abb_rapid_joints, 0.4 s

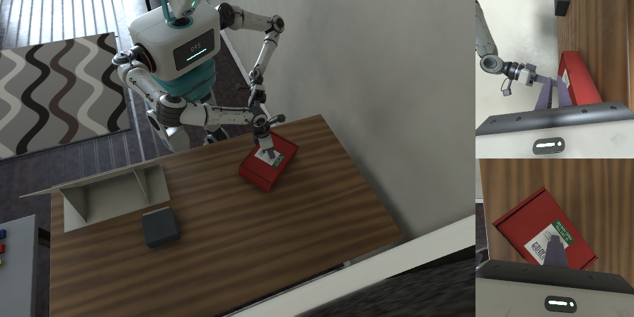R joints 98 10 -114 76 93 -52 14, 581 17 95, 28 21 -94, 78 -62 10, 0. L joints 39 65 -84 128 -62 -22 34, 436 70 142, 67 -72 -15, -23 -1 -97, 13. Torso joints 354. Base. Camera 867 -545 1042, -34 40 -85, 72 69 3
T_ROB_R: MoveAbsJ [97.9,10.3,-113.8,75.9,92.9,-52.3,14.3], vmax, fine, tool0;
T_ROB_R: g_MoveTo 0.0;
T_ROB_L: MoveAbsJ [39.2,65.0,-83.9,127.9,-62.1,-22.4,34.2], vmax, fine, tool0;
T_ROB_L: g_MoveTo 13.2;
Set_torso [353.6];
Set_base [0.0,0.0,0.0];

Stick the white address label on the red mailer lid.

T_ROB_R: MoveAbsJ [102.0,12.7,-114.7,83.7,92.7,-52.6,19.2], vmax, fine, tool0;
T_ROB_L: MoveAbsJ [39.1,64.9,-83.8,127.7,-62.2,-22.3,34.3], vmax, fine, tool0;
Set_base [0.1,0.0,0.0];
